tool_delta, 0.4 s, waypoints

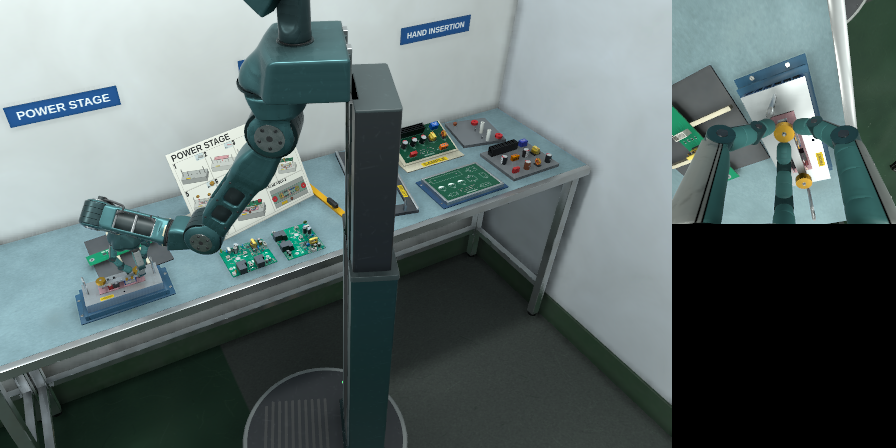R -546 1060 1146, 0 100 0, -38 0 -93, 25, tips 0 -21 152, 19 11 152, -18 10 151. Base. Camera 1145, 0 62 78, 100 1 0

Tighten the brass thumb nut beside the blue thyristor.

R501501498500501439505t500498500i502501500m497502501 B500500500
